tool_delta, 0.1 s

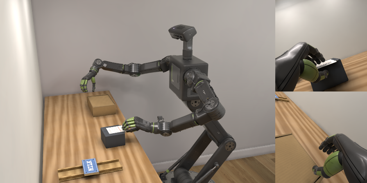R -351 709 2119, 5 93 -36, -64 -24 -73, 50, tips 15 14 124, 21 79 125, 3 79 126, -12 79 122, -27 81 109. L -75 762 1603, -87 47 15, 50 85 18, 24, tips 15 -26 125, 21 -64 126, 4 -66 125, -12 -64 122, -27 -68 109. Base. Camera 840, -1 32 95, 100 2 0

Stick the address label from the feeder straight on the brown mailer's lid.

R500500500500500500501t500500500i500500500m500500500r500500500l500500500 L500497499500500500491t500495500i500506500m500505500r500506500l500505500 B500500500
